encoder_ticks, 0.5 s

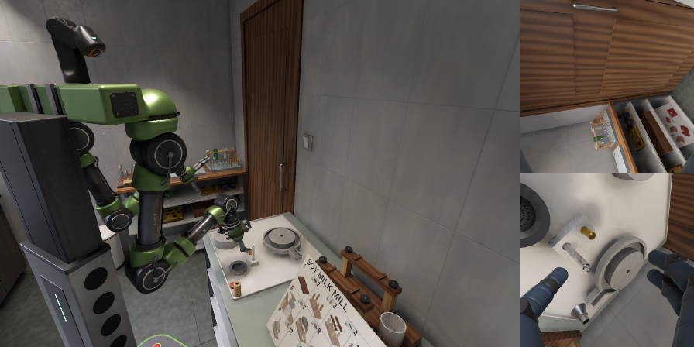R joints 15 -21 134 -14 -106 -37, 403 -310 145, 65 -1 -76, 70 39 60, 87, tips 0 -53 146, 12 51 147, -12 52 147. L joints -18 6 126 -2 -101 -2, 599 58 311, 90 -28 -33, -30 14 -94, 126, tips 0 103 127, 12 -102 129, -12 -102 129. Torso joints 679. Base. Camera -381 -786 805, 83 43 -36, 46 -89 -1
2214,1811,3572,1883,846,1631,87,0,-53,146,12,51,147,-12,52,147,1845,2112,3485,2029,899,2028,126,0,103,127,12,-102,129,-12,-102,129,679,0,0,2048

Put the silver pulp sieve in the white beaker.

2154,1823,3544,1732,864,1236,87,0,-53,146,12,52,147,-12,52,147,1845,2112,3485,2029,899,2028,126,0,103,127,12,-102,129,-12,-102,129,679,0,0,2048
